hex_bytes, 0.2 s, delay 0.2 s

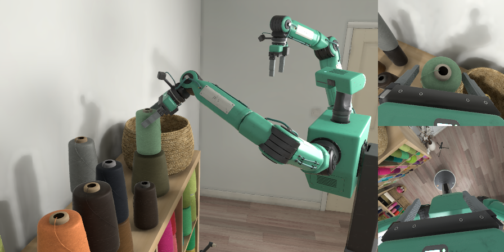R 399 288 1576, 0 100 0, 55 0 83, 110. L -152 390 1190, -79 61 -5, -6 1 100, 110. Camera 2036, 0 33 94, 100 0 0

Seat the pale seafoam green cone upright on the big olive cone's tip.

8008008008008008000007CE804771800800800007
